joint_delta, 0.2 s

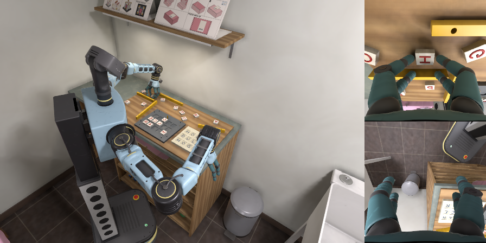R joints 101 83 -93 120 -85 96 97, 392 -343 163, 0 0 -100, -50 86 0, 112, tips 19 -66 131, 19 66 131, -19 66 131, -19 -66 131. L joints 84 63 -101 53 -77 92 -75, 446 523 35, -26 -13 -96, 46 -89 0, 40, tips 19 28 131, 19 -28 131, -19 -28 131, -19 28 131. Torso joints 711. Base. Camera -15 -844 967, 37 68 -64, 90 -44 5

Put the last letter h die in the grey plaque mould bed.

Rt500500500i500500500m500500500r500500500 L500500500500500500500481t500489500i500511500m500511500r500488500 B500500500
